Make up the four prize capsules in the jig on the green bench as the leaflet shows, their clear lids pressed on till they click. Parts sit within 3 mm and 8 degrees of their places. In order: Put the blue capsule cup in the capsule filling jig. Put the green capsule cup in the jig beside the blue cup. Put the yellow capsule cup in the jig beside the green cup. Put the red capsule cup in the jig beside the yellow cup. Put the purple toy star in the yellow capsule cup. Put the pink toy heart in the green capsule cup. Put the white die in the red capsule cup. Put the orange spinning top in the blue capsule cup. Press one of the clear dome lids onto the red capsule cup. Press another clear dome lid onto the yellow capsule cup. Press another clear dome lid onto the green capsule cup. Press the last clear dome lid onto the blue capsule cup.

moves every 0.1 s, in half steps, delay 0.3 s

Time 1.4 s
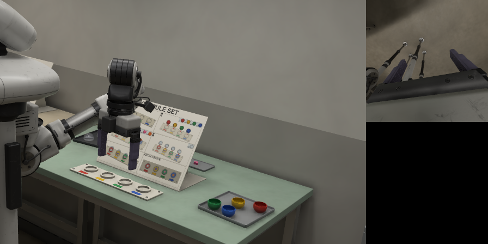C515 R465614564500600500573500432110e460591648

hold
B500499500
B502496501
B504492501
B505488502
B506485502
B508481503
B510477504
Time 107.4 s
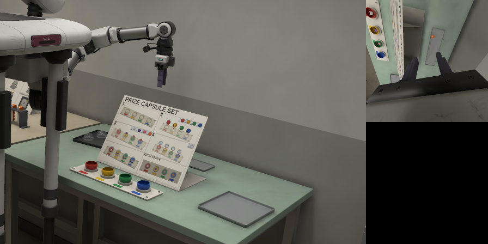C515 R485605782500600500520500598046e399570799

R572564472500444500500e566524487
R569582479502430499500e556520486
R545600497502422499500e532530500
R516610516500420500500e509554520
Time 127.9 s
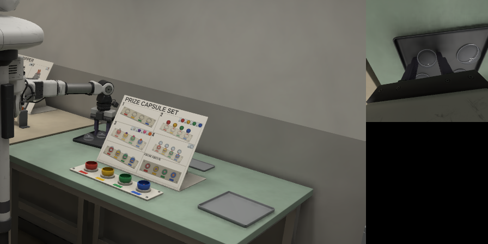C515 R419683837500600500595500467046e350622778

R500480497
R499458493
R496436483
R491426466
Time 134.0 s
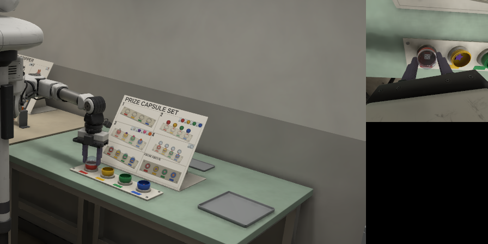C515 R425677724500600500595500467047e353617779

hold
R500508500
R500504500498500501513
R500502500
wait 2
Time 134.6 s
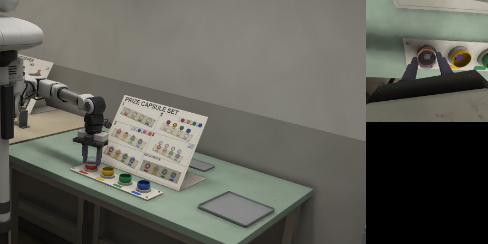C515 R425677724500600500595500467047e353617779

R498496501
R497480502e493498501
R493462508
R483450524500498500500
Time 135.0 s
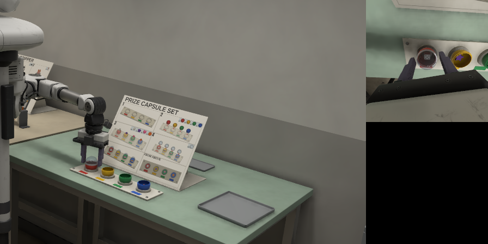C515 R425677724500600500595500467060e352617779

R471446544500492500503
R457454571500486500500
R448470592500480500500
R450486607500474500500e394504477
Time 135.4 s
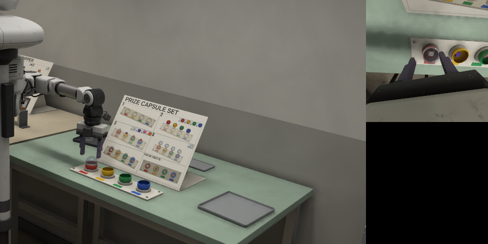C515 R421667730500600500595500470060e345613778

R456496612501472502500e417510476
R464500616501468502500
R471500618501466502500
R477502618500466500500
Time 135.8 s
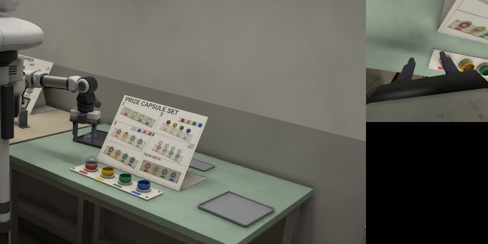C515 R412663749500600500599500485063e328612775

R485502619500466500500
R491502620501466502500
R496502621503464500500
R499502621503466500500
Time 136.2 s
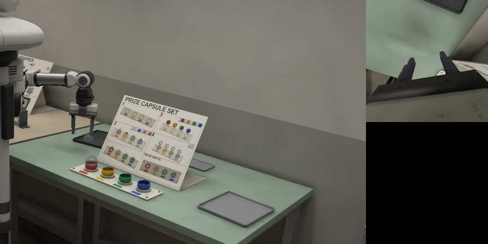C515 R406663778500600499599500513063e316613771

R501504620503470500500
R503512616503474500500
R504522604503476500500
R504534579503482500500
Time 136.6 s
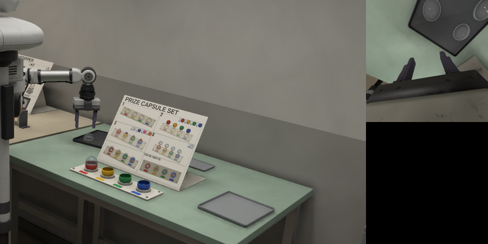C515 R405663804500600499593500538063e321612773

R504542553502488499500
R504538527500492500500
R503528510
R502516503
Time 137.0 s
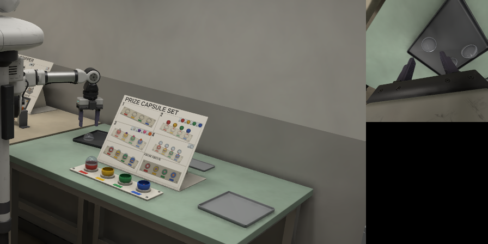C515 R406669821500600499587500550063e327613775

hold
hold
hold
R500516500
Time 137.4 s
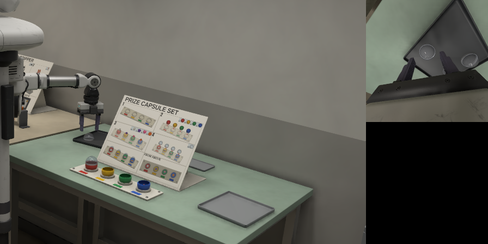C515 R406674823500600499586500552063e329616776

R500532500
R500540500
R500538500
R499528498
R502516499
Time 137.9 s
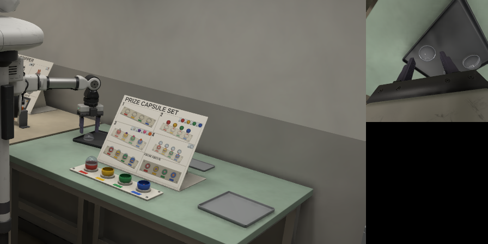C515 R406678823500600499586500552063e329619776

hold
R500502500
R498500501500500500476
hold
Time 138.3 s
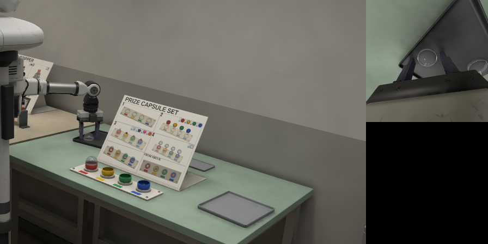C515 R406684823500600499586500552063e329621775

hold
hold
hold
hold
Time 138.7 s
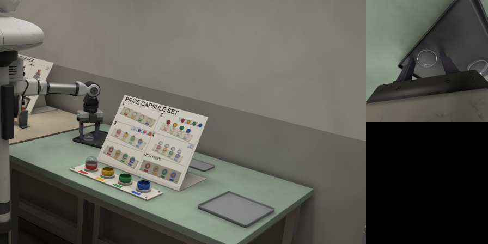C515 R406684823500600499586500552062e329621775

hold
hold
R500480497e496500498
R499456493e494488499
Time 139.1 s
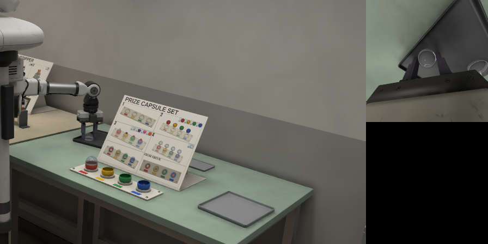C515 R406684823500600499586500552043e329621775

R498434481
R498424463500502500500
R498430430500506500500
R497446400500510500500
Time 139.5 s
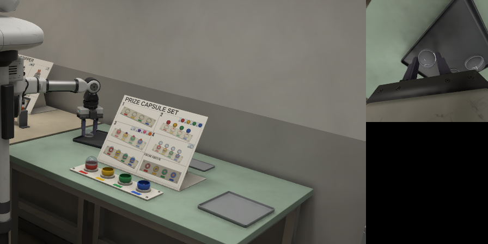C515 R406675821500600500586500552043e328618775

R496470380500514500500
R500488372497516500500
R506498370497516500500
R512500370498518501500
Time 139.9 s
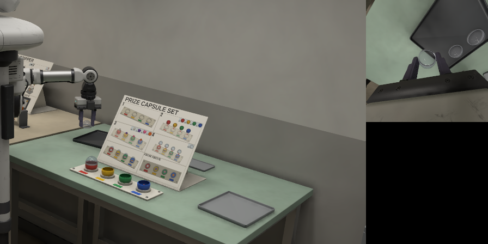C515 R405663801500600501589499545043e319612772

R519500370498520501500
R526500372497520500500e529506510
R538502375497520500500
R548502377497522500500
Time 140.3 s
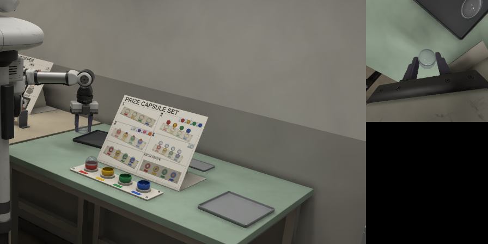C515 R407663773500600501594500533043e317611771

R557502383498522501500
R565500386500520500500
R574500390499518498500
R576502393499518498500
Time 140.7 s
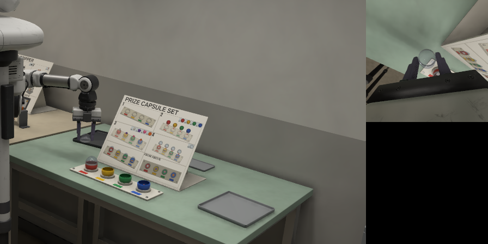C515 R415663750500600500598500520043e326612775

R576506403499516498500
R574512413499512498500e628508487
R562520430500510500500
R546530448500508500500
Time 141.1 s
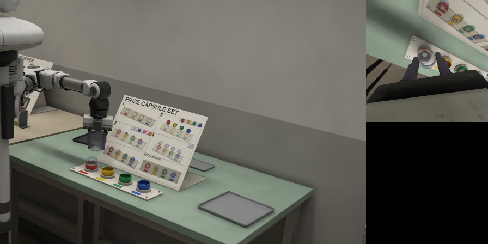C515 R430663726500600501600500506043e353609779

R526530472
R511524488499502498500
R503514498
hold
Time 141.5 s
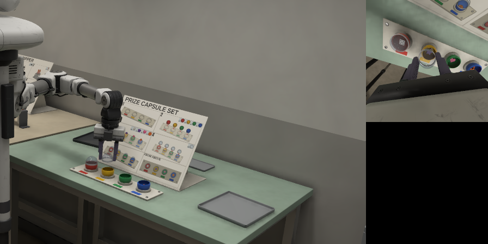C515 R442668712499600501600501499043e376611776

R500500500
hold
hold
R500500500500500500504
hold
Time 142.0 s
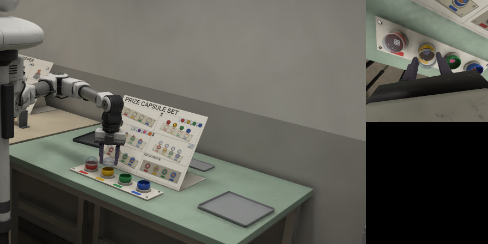C515 R443671712500600500600500499046e378613775

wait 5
R500514500
R498526501
R498522501
R500512500
R500504500
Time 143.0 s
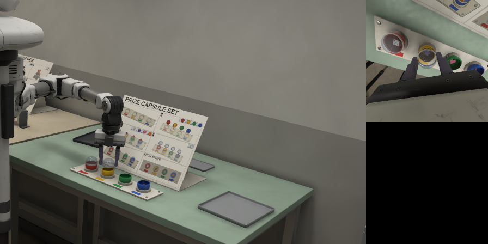C515 R443673712500600500600500499047e378613775

hold
hold
R500502500
R500504500
R500504500
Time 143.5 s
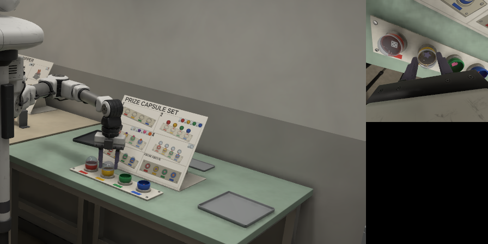C515 R443675712500600500600500499047e378615775

hold
R500502500
hold
hold
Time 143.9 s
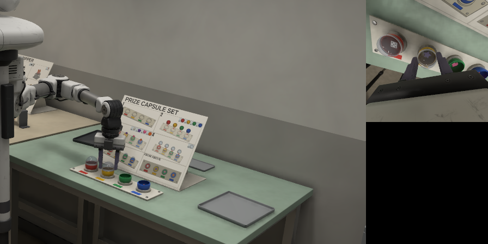C515 R443676712500600500600500499047e378615775

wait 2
R500502500
R500504500
R500506500
R500508500
R500512500
R500516500
R500518500
R500520500
R500520500500500500490
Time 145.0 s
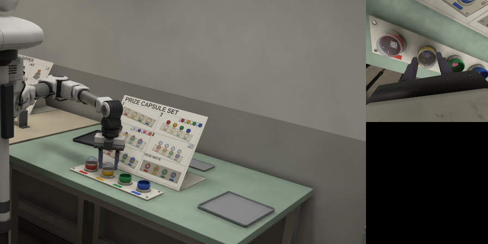C515 R443676712500600500600500499047e378615775

hold
hold
hold
hold
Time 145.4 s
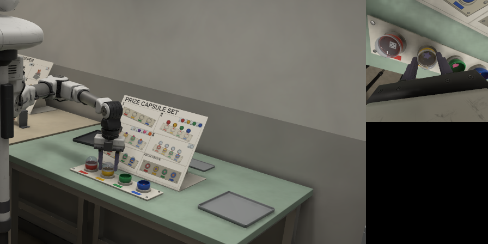C515 R443677712501600500600499498047e378616775

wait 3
R500518500
hold
hold
R500520500
R500520500
hold
hold
